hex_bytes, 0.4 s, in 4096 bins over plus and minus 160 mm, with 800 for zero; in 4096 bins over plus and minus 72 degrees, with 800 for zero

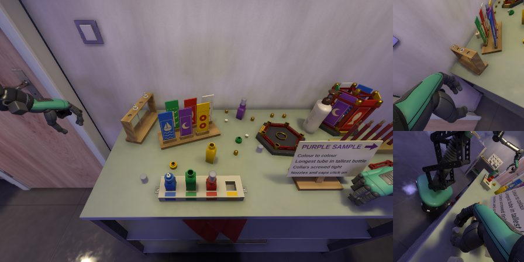R 562 543 222, 0 100 0, -99 0 -17, 26, tips 15 26 124, 24 67 125, 6 67 125, -10 40 66, -21 39 59. L -459 394 429, 0 100 1, -50 1 -86, 38, tips 15 -20 125, 23 -74 125, 6 -73 125, -10 -40 66, -21 -39 60. Base. Head 0 40. Camera 1361, 0 70 72, 100 0 0

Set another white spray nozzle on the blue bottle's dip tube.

7FB8007FC800800800CDC80183F8008007CD8028057CC8038008008008008008008008008008008008009B7800800800800800800800800800800800800800800800800800800800800
